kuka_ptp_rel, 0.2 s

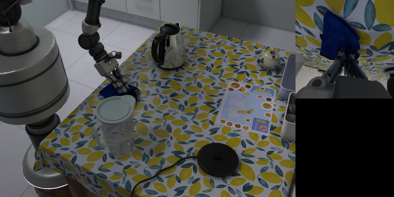R joints 14 66 132 -144 47 19, 353 -193 33, 23 -50 -83, 91 42 0, 5. Torso joints 126. Camera -107 -1174 949, 38 63 -68, 83 -56 -6

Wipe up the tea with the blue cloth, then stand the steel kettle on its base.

PTP_REL {A1 -3.73, A2 -0.46, A3 -2.68, A4 3.05, A5 -2.70, A6 -2.60}
GRIP(0.0)
